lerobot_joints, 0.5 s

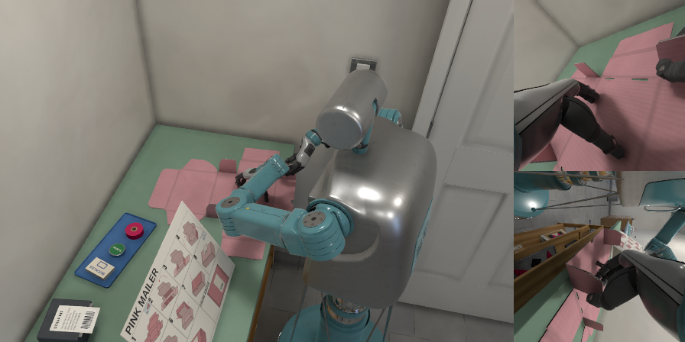R joints -8 24 21 122 82 -86 -122, 376 -259 878, 70 26 -67, -35 94 0, 26, tips 15 26 124, 21 67 125, 4 67 125. L joints 71 -6 -98 84 27 -79 87, 439 -133 836, 0 -1 -100, -98 22 0, 96, tips 15 12 123, 22 -105 124, 3 -105 125. Torso joints 310. Base. Camera -134 953 2085, 34 -65 -68, -88 -47 1
{"right_j1.pos": -7.8, "right_j2.pos": 23.6, "right_j3.pos": 20.6, "right_j4.pos": 121.5, "right_j5.pos": 81.8, "right_j6.pos": -85.7, "right_j7.pos": -122.4, "right_grip.pos": 27, "right_thumb_x.pos": 14.7, "right_thumb_y.pos": 26.4, "right_thumb_z.pos": 124.5, "right_index_x.pos": 21.0, "right_index_y.pos": 67.4, "right_index_z.pos": 125.1, "right_middle_x.pos": 4.2, "right_middle_y.pos": 67.3, "right_middle_z.pos": 125.1, "left_j1.pos": 71.2, "left_j2.pos": -5.8, "left_j3.pos": -97.5, "left_j4.pos": 84.3, "left_j5.pos": 27.3, "left_j6.pos": -78.8, "left_j7.pos": 86.7, "left_grip.pos": 100, "left_thumb_x.pos": 15.4, "left_thumb_y.pos": 12.5, "left_thumb_z.pos": 122.9, "left_index_x.pos": 21.6, "left_index_y.pos": -105.4, "left_index_z.pos": 123.9, "left_middle_x.pos": 3.2, "left_middle_y.pos": -105.3, "left_middle_z.pos": 124.7, "t1.pos": 309.8, "forward.pos": 0.0, "left.pos": 0.0, "turn_left.pos": 0.0}

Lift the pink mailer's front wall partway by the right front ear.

{"right_j1.pos": -7.4, "right_j2.pos": 23.8, "right_j3.pos": 20.5, "right_j4.pos": 121.2, "right_j5.pos": 81.9, "right_j6.pos": -85.9, "right_j7.pos": -122.2, "right_grip.pos": 27, "right_thumb_x.pos": 15.2, "right_thumb_y.pos": 27.0, "right_thumb_z.pos": 123.6, "right_index_x.pos": 21.6, "right_index_y.pos": 67.7, "right_index_z.pos": 125.1, "right_middle_x.pos": 4.3, "right_middle_y.pos": 67.0, "right_middle_z.pos": 125.6, "left_j1.pos": 67.0, "left_j2.pos": -7.6, "left_j3.pos": -95.3, "left_j4.pos": 79.9, "left_j5.pos": 23.8, "left_j6.pos": -79.6, "left_j7.pos": 86.0, "left_grip.pos": 100, "left_thumb_x.pos": 16.4, "left_thumb_y.pos": 11.2, "left_thumb_z.pos": 123.1, "left_index_x.pos": 21.5, "left_index_y.pos": -105.4, "left_index_z.pos": 123.9, "left_middle_x.pos": 5.5, "left_middle_y.pos": -108.2, "left_middle_z.pos": 125.8, "t1.pos": 308.4, "forward.pos": -0.1, "left.pos": 0.0, "turn_left.pos": 0.0}
